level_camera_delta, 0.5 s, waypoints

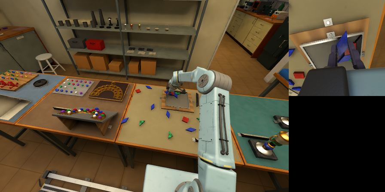R 200 639 673, -18 97 18, 13 -16 98, 27. Base. Camera 703, 0 71 71, 100 0 0

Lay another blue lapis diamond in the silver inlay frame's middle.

R540505480506504499474 B500500500
